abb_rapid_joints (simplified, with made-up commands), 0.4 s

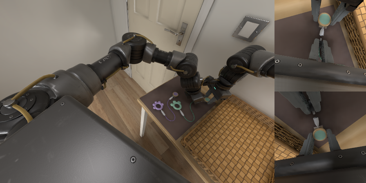R joints 98 7 -115 65 -71 17 21, 625 -129 23, 0 0 -100, 79 61 0, 33. L joints 86 7 -97 89 -52 -19 113, 582 -75 27, 34 -44 -83, -79 -61 0, 9. Torso joints 646. Base. Camera 113 41 533, 51 33 -79, 55 -84 0
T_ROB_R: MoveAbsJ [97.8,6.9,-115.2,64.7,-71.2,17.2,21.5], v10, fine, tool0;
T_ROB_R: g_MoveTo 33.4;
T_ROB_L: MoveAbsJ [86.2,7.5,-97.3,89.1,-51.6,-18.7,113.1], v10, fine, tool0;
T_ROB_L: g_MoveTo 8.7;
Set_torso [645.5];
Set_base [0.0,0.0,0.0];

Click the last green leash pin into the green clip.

T_ROB_R: MoveAbsJ [97.8,6.8,-115.3,64.5,-71.3,17.3,21.4], v10, fine, tool0;
T_ROB_R: g_MoveTo 21.9;
T_ROB_L: MoveAbsJ [86.2,5.8,-97.2,86.2,-51.5,-17.8,112.2], v30, fine, tool0;
T_ROB_L: g_MoveTo 0.0;
